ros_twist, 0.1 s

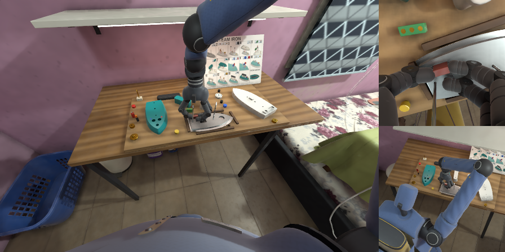R 578 -9 39, -9 -4 -100, -13 -99 5, 14, tips 0 -22 159, 15 18 161, -15 12 158. Base. Head 3 48. Camera 134 1 479, 67 3 -74, 5 -100 0

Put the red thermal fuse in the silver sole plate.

twist: {linear: {x: 0.000, y: 0.000, z: 0.000}, angular: {x: 0.00, y: 0.00, z: 0.00}}
gripper: {position: 0.015}
thumb: {thumb_x: 0.000, thumb_y: -0.020, thumb_z: 0.000}
index: {index_x: 0.000, index_y: 0.031, index_z: 0.009}
middle: {middle_x: 0.000, middle_y: 0.011, middle_z: -0.001}
cmd_vel: {linear: {x: 0.000, y: 0.000}, angular: {z: 0.00}}
head: {pan: 0.00, tilt: 0.00}
